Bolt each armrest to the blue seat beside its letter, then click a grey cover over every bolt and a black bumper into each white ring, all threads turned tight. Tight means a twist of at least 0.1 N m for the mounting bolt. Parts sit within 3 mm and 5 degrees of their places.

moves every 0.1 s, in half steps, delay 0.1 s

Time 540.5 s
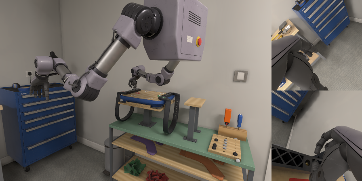C509 R493553618505599512439493579009t515530608i522563610m505543574r489540566l473538559e550522527 L366547463500600500571500430096t515512623i526395624m505394625r484394622l460398603e448523404

hold
hold
Rt500498504i500504505m500500504r500500501
Rt499487513i501517514m500501521r500498513l500498506
Rt500473516i503533515m500529544r500511539l500501527
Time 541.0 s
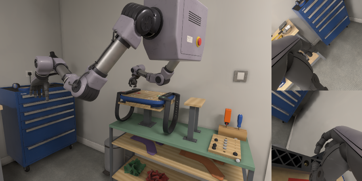C509 R493553618505599512439493579015t515526614i523569617m505542581r489539569l473537560e550522527 L366547463500600500571500430096t515512623i526395624m505394625r484394622l460398603e448523404

Rt500464510i503533509m500555545r497547554l496525546
Rt501472503i502524500m500553528r495564540l489556540
Rm500534508r496548516l488558518
Rt500494499m500517500r498525500
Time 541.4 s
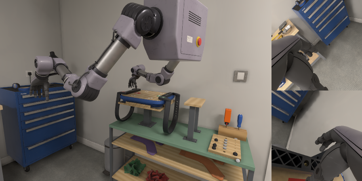C509 R493553618505599512439493579096t515490624i526604625m505598626r485595623l464585610e550522527 L366547463500600500571500430096t515512623i526395624m505394625r484394622l460398603e448523404

Rt500497499r499511498l496516494
Rl498508496
hold
Rr500501500
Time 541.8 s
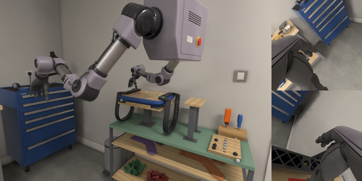C509 R493553618505599512439493579096t515488623i526605624m505606626r484606621l460601604e550522527 L366547463500600500571500430096t515512623i526395624m505394625r484394622l460398603e448523404

hold
R500496500 L500498500
R500484500e500486500 L500486500e500486500
R500468500e500468500 L500468500e500468500
R500454500e500456500 L499452502e500456500
